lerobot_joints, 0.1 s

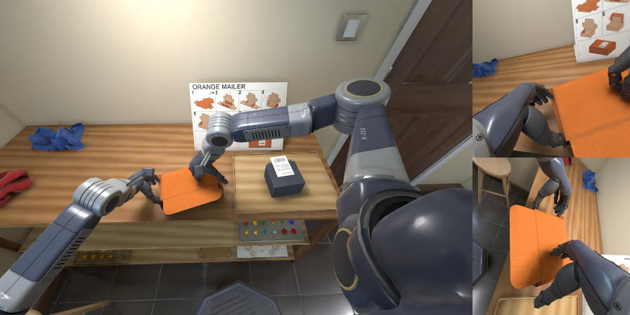R joints 32 93 -104 96 82 -56 17, 470 -74 923, -13 -24 -96, 64 72 -26, 95, tips 15 -10 124, 21 94 127, 4 104 125, -12 105 122, -28 103 103. L joints 51 51 -87 102 34 -64 59, 516 108 887, 0 -33 -94, -100 -6 2, 78, tips 15 1 124, 23 -93 125, 4 -91 125, -12 -92 122, -27 -92 108. Torso joints 586. Base. Head -21 49. Camera 102 -27 1445, 62 -24 -75, -36 -93 0
{"right_j1.pos": 32.3, "right_j2.pos": 92.6, "right_j3.pos": -103.5, "right_j4.pos": 95.8, "right_j5.pos": 81.7, "right_j6.pos": -56.2, "right_j7.pos": 16.8, "right_grip.pos": 99, "right_thumb_x.pos": 15.3, "right_thumb_y.pos": -10.3, "right_thumb_z.pos": 123.6, "right_index_x.pos": 21.2, "right_index_y.pos": 94.5, "right_index_z.pos": 127.2, "right_middle_x.pos": 4.4, "right_middle_y.pos": 104.4, "right_middle_z.pos": 125.0, "right_ring_x.pos": -12.4, "right_ring_y.pos": 104.6, "right_ring_z.pos": 121.7, "right_little_x.pos": -28.1, "right_little_y.pos": 102.9, "right_little_z.pos": 103.0, "left_j1.pos": 51.2, "left_j2.pos": 51.0, "left_j3.pos": -86.6, "left_j4.pos": 101.7, "left_j5.pos": 34.3, "left_j6.pos": -64.1, "left_j7.pos": 58.6, "left_grip.pos": 81, "left_thumb_x.pos": 14.7, "left_thumb_y.pos": 0.7, "left_thumb_z.pos": 123.9, "left_index_x.pos": 22.6, "left_index_y.pos": -93.4, "left_index_z.pos": 125.2, "left_middle_x.pos": 3.8, "left_middle_y.pos": -90.6, "left_middle_z.pos": 125.4, "left_ring_x.pos": -12.4, "left_ring_y.pos": -91.8, "left_ring_z.pos": 122.0, "left_little_x.pos": -27.4, "left_little_y.pos": -92.1, "left_little_z.pos": 108.2, "t1.pos": 586.0, "forward.pos": 0.0, "left.pos": 0.0, "turn_left.pos": 0.0, "pan.pos": -21.2, "tilt.pos": 48.8}

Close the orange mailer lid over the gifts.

{"right_j1.pos": 32.1, "right_j2.pos": 91.5, "right_j3.pos": -104.6, "right_j4.pos": 95.7, "right_j5.pos": 80.6, "right_j6.pos": -55.5, "right_j7.pos": 17.0, "right_grip.pos": 97, "right_thumb_x.pos": 15.4, "right_thumb_y.pos": -10.4, "right_thumb_z.pos": 123.8, "right_index_x.pos": 22.2, "right_index_y.pos": 93.5, "right_index_z.pos": 127.2, "right_middle_x.pos": 3.7, "right_middle_y.pos": 104.7, "right_middle_z.pos": 125.3, "right_ring_x.pos": -12.4, "right_ring_y.pos": 105.0, "right_ring_z.pos": 121.1, "right_little_x.pos": -28.1, "right_little_y.pos": 103.0, "right_little_z.pos": 102.9, "left_j1.pos": 51.4, "left_j2.pos": 51.7, "left_j3.pos": -87.1, "left_j4.pos": 102.8, "left_j5.pos": 34.1, "left_j6.pos": -65.2, "left_j7.pos": 59.7, "left_grip.pos": 73, "left_thumb_x.pos": 15.4, "left_thumb_y.pos": -5.1, "left_thumb_z.pos": 124.8, "left_index_x.pos": 21.3, "left_index_y.pos": -90.4, "left_index_z.pos": 125.7, "left_middle_x.pos": 3.9, "left_middle_y.pos": -90.8, "left_middle_z.pos": 125.4, "left_ring_x.pos": -12.4, "left_ring_y.pos": -92.0, "left_ring_z.pos": 122.0, "left_little_x.pos": -27.7, "left_little_y.pos": -93.6, "left_little_z.pos": 108.0, "t1.pos": 585.4, "forward.pos": 0.0, "left.pos": 0.1, "turn_left.pos": 0.0, "pan.pos": -21.1, "tilt.pos": 48.8}
